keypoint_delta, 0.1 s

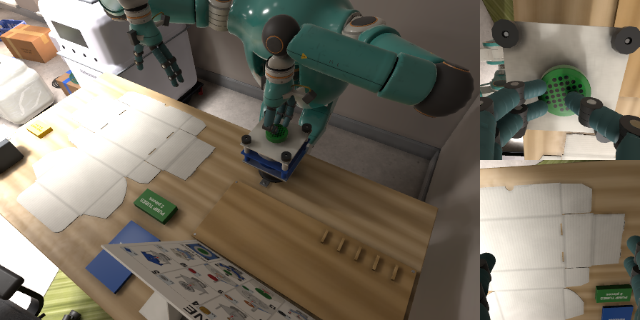R -262 448 710, 0 100 -1, 83 0 -56, 126, tips 0 -75 146, 12 74 147, -12 74 147. L 60 504 527, 0 100 1, -55 1 -83, 17, tips 0 14 142, 12 -21 144, -12 -19 144. Base. Camera 1406, -5 77 64, 100 7 0

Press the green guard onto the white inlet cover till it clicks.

R499501498500499501500499501 L499505497501501502496501494t500501501i500505500m500504500 B500500500
